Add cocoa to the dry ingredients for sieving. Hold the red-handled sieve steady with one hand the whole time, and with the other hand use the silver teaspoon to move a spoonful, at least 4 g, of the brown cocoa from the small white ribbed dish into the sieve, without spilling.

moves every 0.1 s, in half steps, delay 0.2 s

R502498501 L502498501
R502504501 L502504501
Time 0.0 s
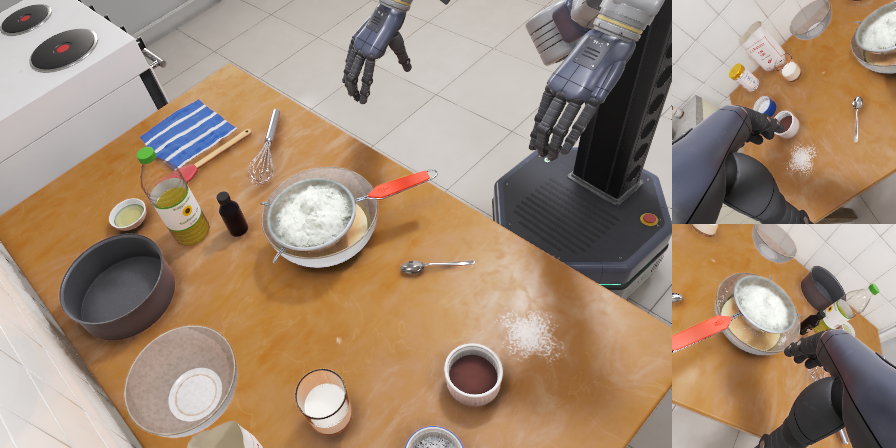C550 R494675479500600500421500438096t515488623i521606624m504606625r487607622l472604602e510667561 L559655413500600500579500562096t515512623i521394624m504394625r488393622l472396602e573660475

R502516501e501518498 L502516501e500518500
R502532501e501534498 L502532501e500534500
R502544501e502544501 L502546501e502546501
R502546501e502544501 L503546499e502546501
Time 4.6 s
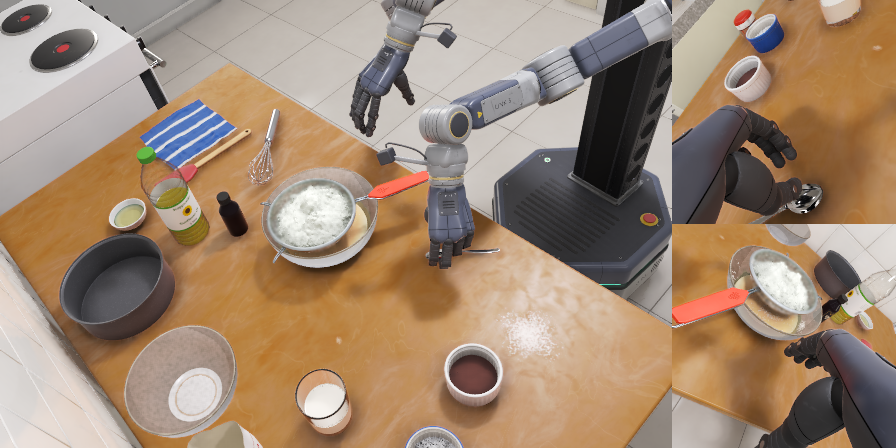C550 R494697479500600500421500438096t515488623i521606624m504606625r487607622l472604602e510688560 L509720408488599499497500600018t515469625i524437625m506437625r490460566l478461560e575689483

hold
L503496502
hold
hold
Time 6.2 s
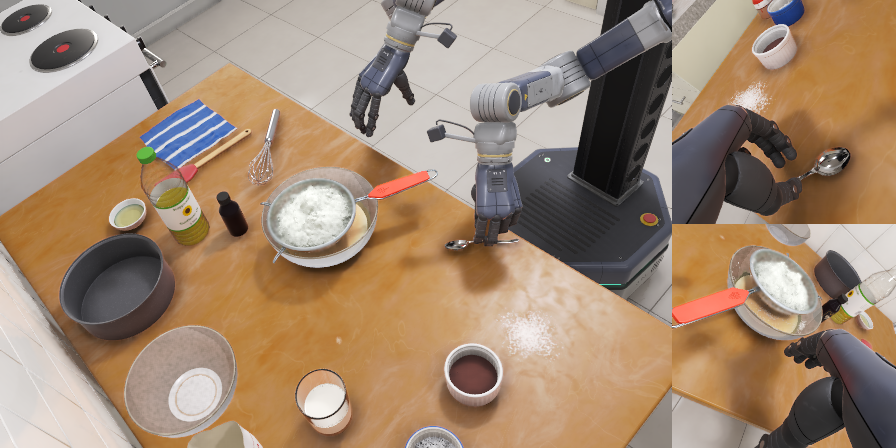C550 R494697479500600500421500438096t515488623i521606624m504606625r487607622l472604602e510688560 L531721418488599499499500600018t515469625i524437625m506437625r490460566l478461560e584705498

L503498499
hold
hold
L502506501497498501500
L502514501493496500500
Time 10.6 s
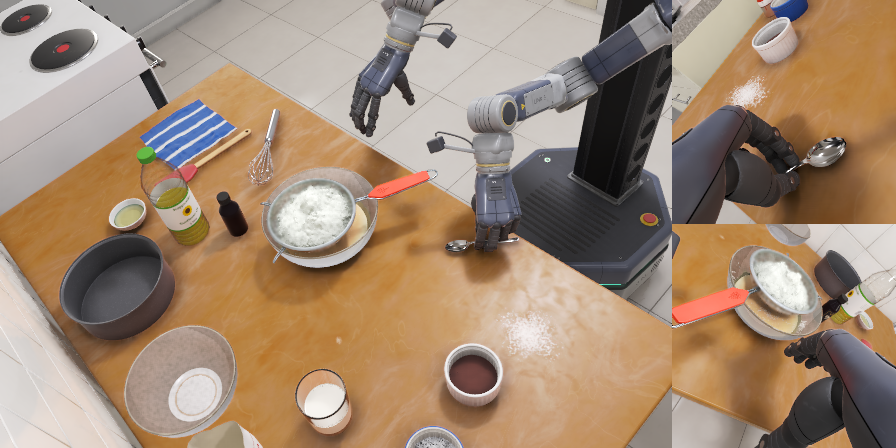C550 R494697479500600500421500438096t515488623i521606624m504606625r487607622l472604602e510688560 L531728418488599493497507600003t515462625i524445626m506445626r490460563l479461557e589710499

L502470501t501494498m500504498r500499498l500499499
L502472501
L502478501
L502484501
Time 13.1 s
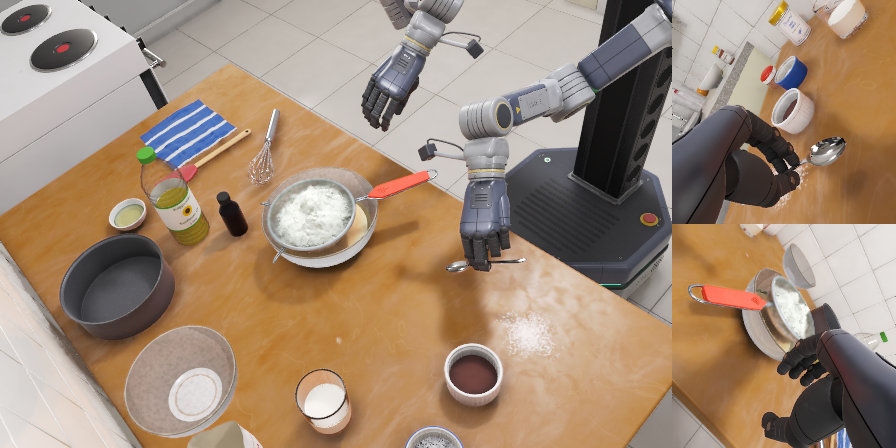C550 R495697477466594505446485417043t516520624i521576625m504580625r488579622l472581609e510688564 L528710393513594468535526590002t516462625i524445626m506445625r490459560l478460555e582701483

R526502481507478523500i500501500 L493478432482524479500
R532504475506478525500 L492480434482524479500
R539504468506478525500 L492484434481524478500
R544504464508478524500 L494486435481524478500
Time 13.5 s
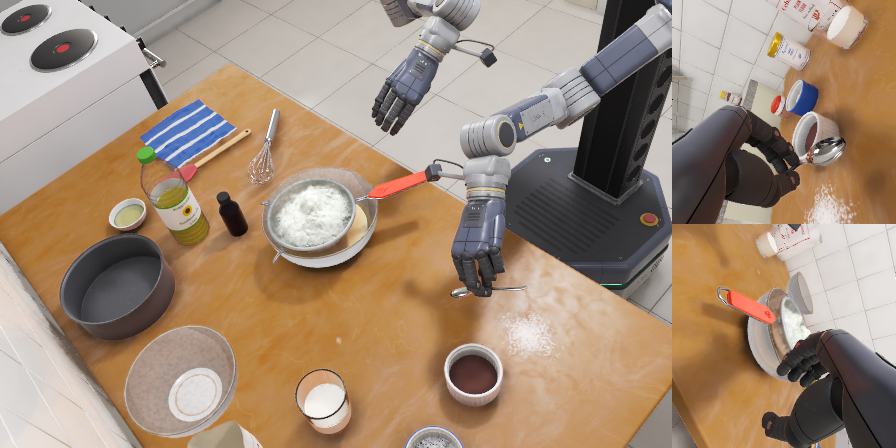C550 R499697474449586503463482409044t515518624i521577625m504578625r488578622l473580609e509686565 L526705376521585452556529577002t516462625i524445626m506445625r490459560l478460555e581697473

R549506460508480524500 L494490437482524479500
R551506456507480523500e502482459 L493490439482526479500
R551508456507478523500 L496496443482526479500
R549508455507478523500 L495498447481524478500
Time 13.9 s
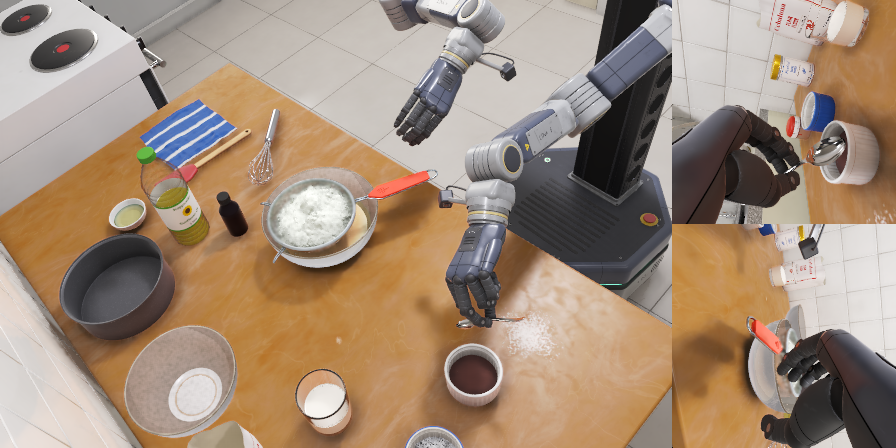C550 R507698466434575498483482403045t515517624i521577625m504577625r488578622l473580609e510685558 L523701361525574437574528561002t516462625i524445626m506445625r490459560l478460555e582693463

R543508458506478525500 L495504455481524478500
R533510462506478525500 L497506460484524480500
R519512470507478523500 L499506471488518485500
R509514475507478523500 L501504484491510492500
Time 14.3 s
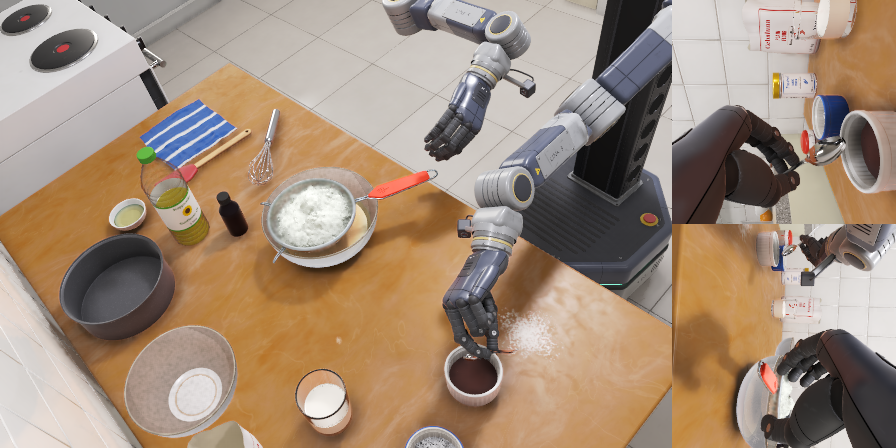C550 R517700455422562490502486401045t515517624i521577625m504577625r488578622l473580609e511682549 L522701348523559423588521542002t516462625i524445626m506445625r490459560l478460555e585690454

R499514483507480523500 L502502497495506497500
R494510491506482520500e491484511
R490506496505486515500
R491504499503490511500
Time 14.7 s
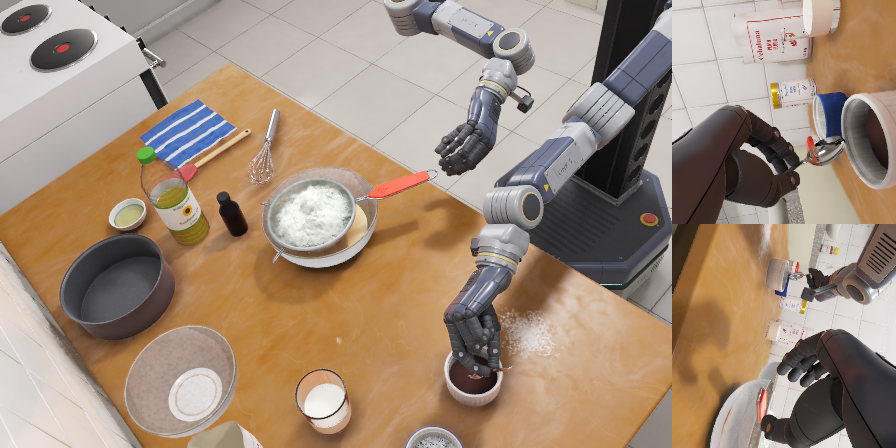C550 R519703448414547480520494402045t515517624i521577625m504577625r488578622l473580609e511680547 L521702343520552417593516532002t516462625i524445626m506445625r490459560l478460555e587689451

R496504500
hold
hold
hold
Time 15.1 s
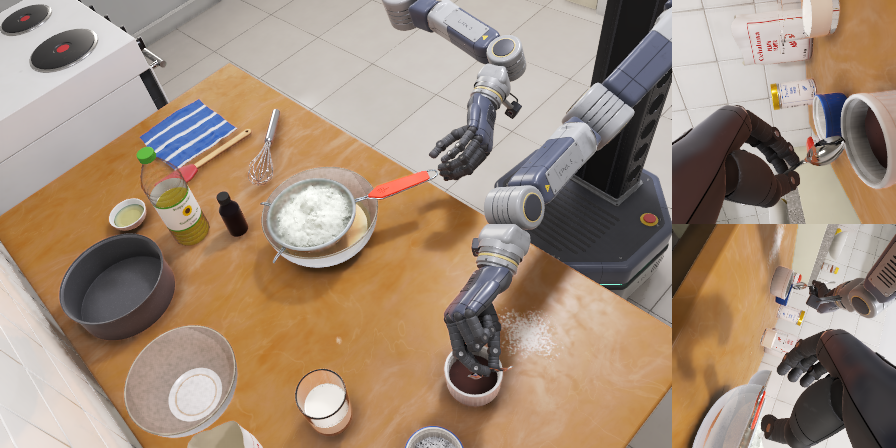C550 R517704447412540474528498404045t515517624i521577625m504577625r488578622l473580609e510678549 L521702343519552417593516532002t516462625i524445626m506445625r490459560l478460555e587689451

hold
L502496504
R502496504 L502494504
hold
L502496504
hold
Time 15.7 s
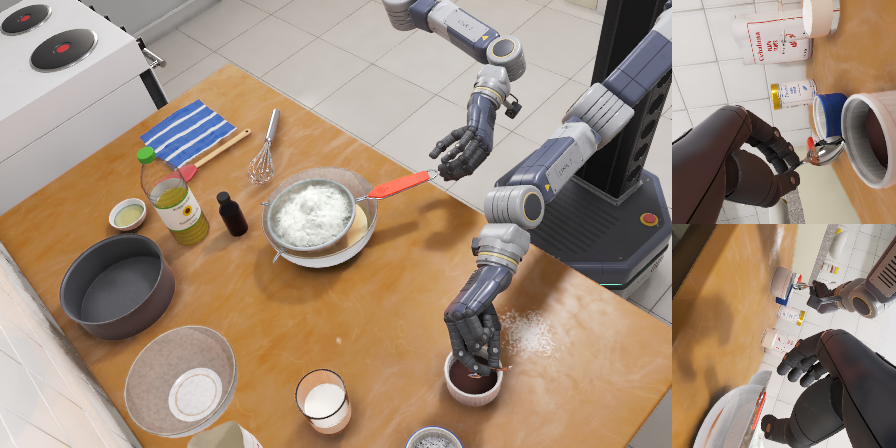C550 R517704447412541474528498404045t515517624i521577625m504577625r488578622l473580609e510678549 L521702343519552417593516532002t516462625i524445626m506445625r490459560l478460555e587689451

hold
R494502498
R483506497500498500500
R474510496
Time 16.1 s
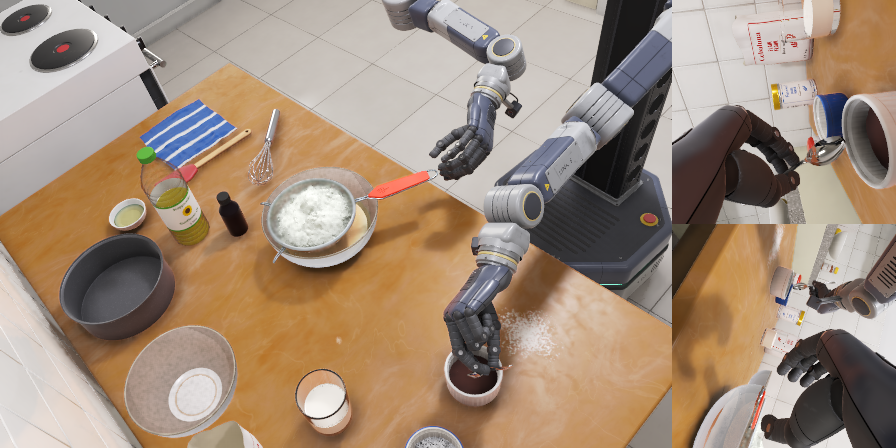C550 R517703447412541474528498404045t515517624i521577625m504577625r488578622l473580609e510678549 L521702344519552417593516532002t516462625i524445626m506445625r490459560l478460555e587689451

R471514494
R472514492
R475510494
R480506494
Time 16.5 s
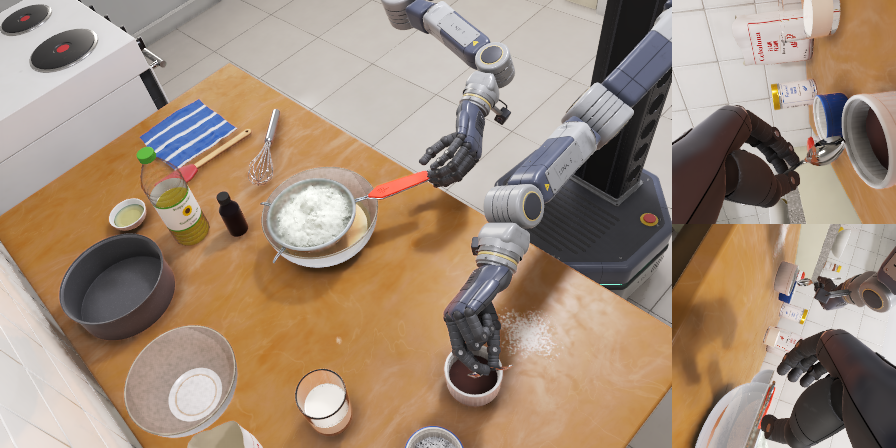C550 R511706446413541473528498404045t515517624i521577625m504577625r488578622l473580609e509679551 L521702344519552417593516532002t516462625i524445626m506445625r490459560l478460555e587689451

R486506496
R493502500
hold
hold
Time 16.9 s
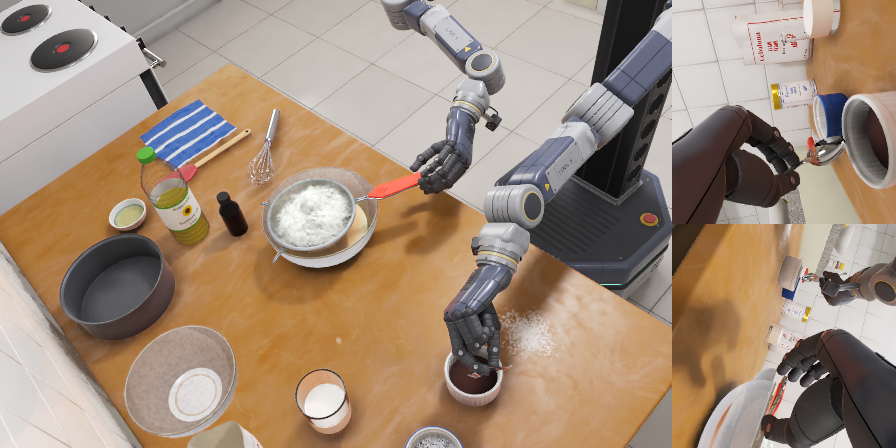C550 R507708444413541473528498404045t515517624i521577625m504577625r488578622l473580609e509680552 L521702344519552417593516532002t516462625i524445626m506445625r490459560l478460555e587689451

R502498501t500504500i500496500m500496500r500496500l500497500
Rt500505500i500495500m500495500r500495500l500496500
Ri500495500m500495500r500495500l500496500
Rt500504500i500495500m500495500r500495500l500496500
Rt500503500i500495500m500495500r500495500l500496500
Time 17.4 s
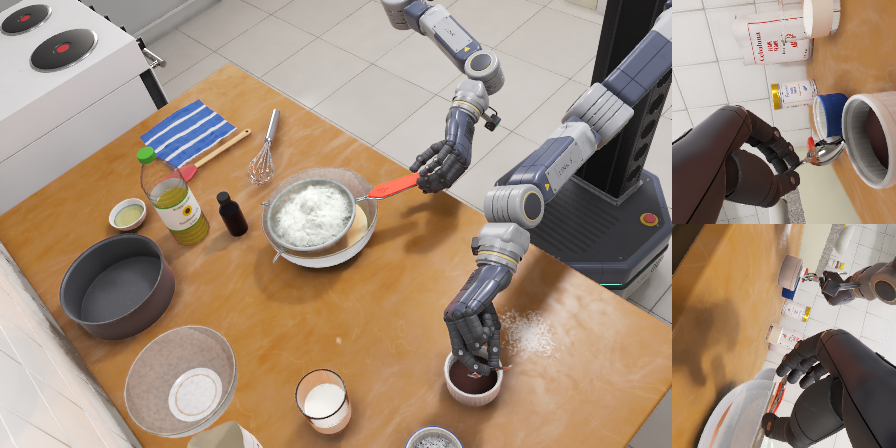C550 R507708444413541473528498404039t515520624i521574625m504574625r488575622l473577609e509680553 L521702344519552417593516532002t516462625i524445626m506445625r490459560l478460555e587690451

Rt500504500i500495500m500495500r500495500l500496500
Rt500504500i500495500m500495500r500495500l500495500
Rt500504500i500495500m500495500r500495500l500495500
Rt500504500i500495500m500495500r500495500l500495500
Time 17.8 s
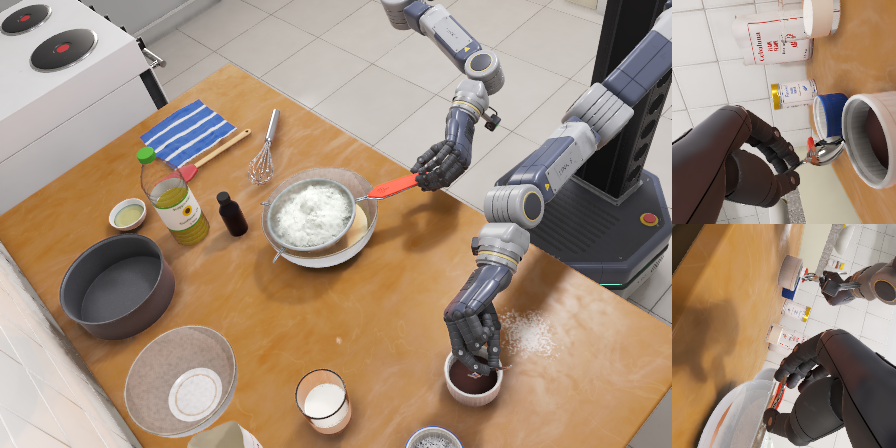C550 R507708444413541473528498404029t515524624i521567625m504568625r488569622l472572609e509680552 L521702344519552417593516532002t516462625i524445626m506445625r490459560l478460555e587689451

Rt500499500i500500499m500495500r500495500l500494500 Lt499495499i500504499
Ri500501500m500495500r500494500l500494500
Rm500495500r500494500l500494500
Rt500504499i500499500m500500499r500497500
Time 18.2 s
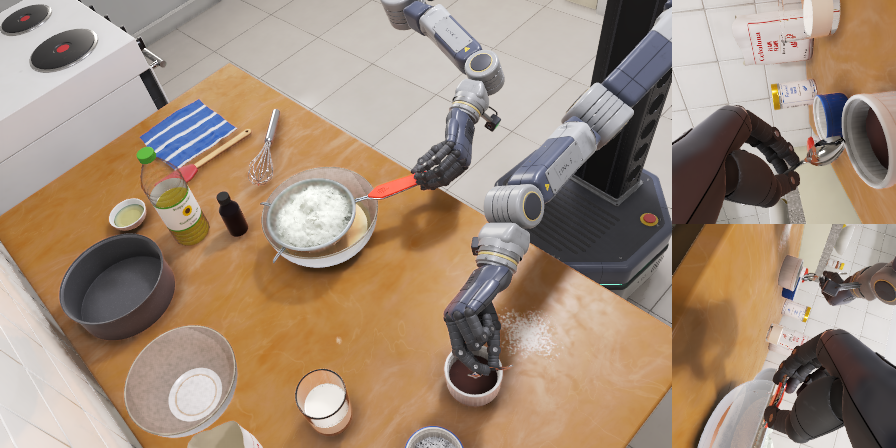C550 R507708444413541473528498404022t515526625i521564626m504562625r488562622l472566609e509680552 L521702344519552417593516532003t515462625i524445626m506445625r490459560l478460555e587689451

Rt500506499
Rt500507499i500498499m500500499l500499500 Lt501493498i499502499m500502499
Rt500504500m500497500
hold
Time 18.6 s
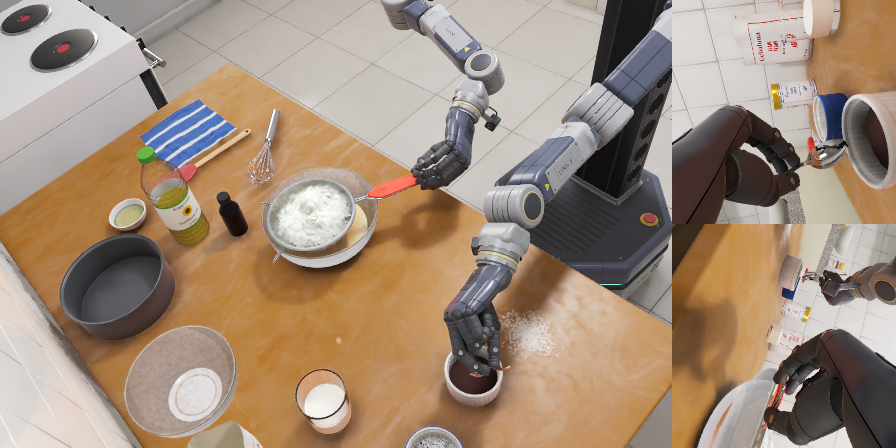C550 R507708444413541473528498404022t515526624i521565625m504561625r488557622l472560609e509680553 L521702344519552417593516532003t515463625i524446626m506445625r490459560l478460555e587689451

Rm500497499
hold
hold
L502508501498500499500
L502522501497500498500
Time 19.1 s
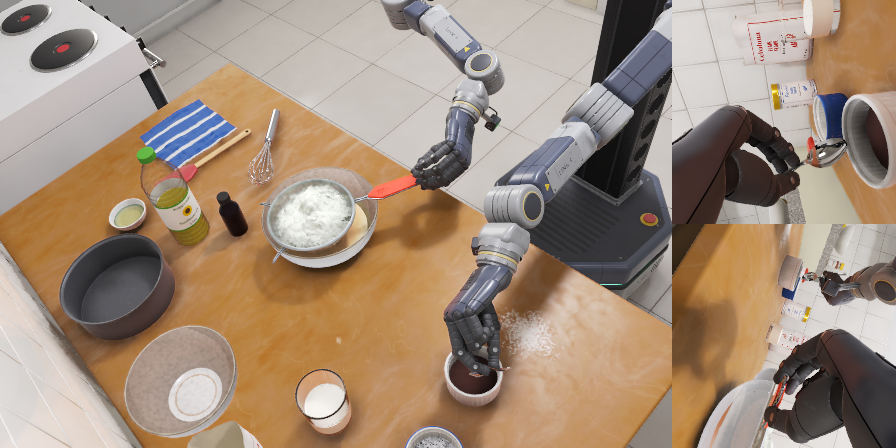C550 R507708444413541473529498404022t515526625i521564625m504561626r488557622l472559609e509680552 L521702344519552417593516532003t515462625i524445626m507445626r490459560l478460555e587689451

L503534499497500498500
L503538499497500498500
L503538499
L502534501501502503500
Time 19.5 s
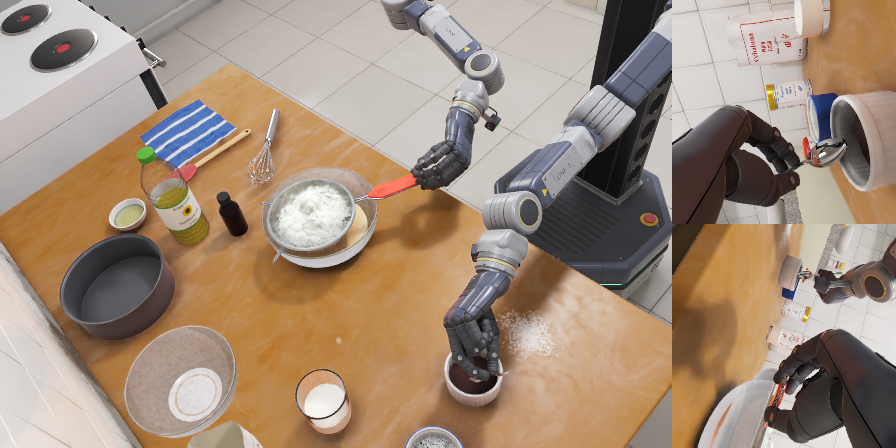C550 R507708444413541473528498404022t515526625i521564625m504561626r488557622l472559609e509680552 L521707343520550416593516532003t515462625i524445626m507445626r490459560l478460555e588691451

L500522500507502511500
L499510502515504521500
L501502503522504525500
L501504506523504527500
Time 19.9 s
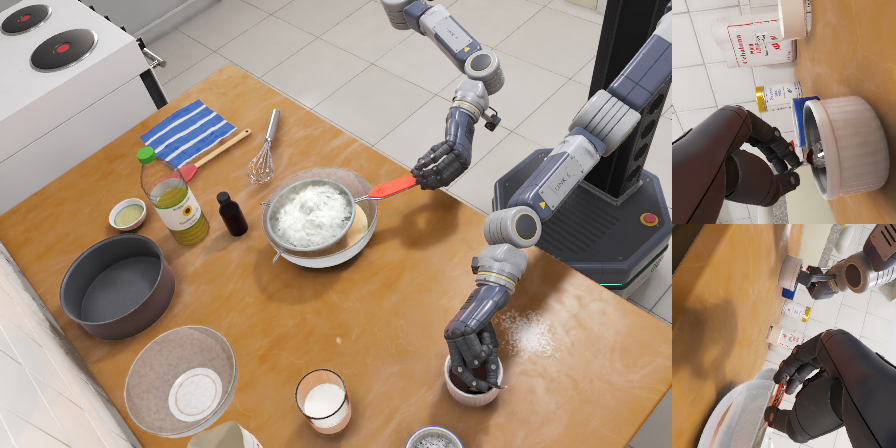C550 R507708444413541473528498404022t515526625i521564625m504561626r488557622l472559609e509680552 L521714342518552417593518532003t515462625i524445626m507445626r490459560l478460555e590692449

L504504512523502524500
L509506520523500519500e493504515
L512502526516502512500
L516500527510502506500
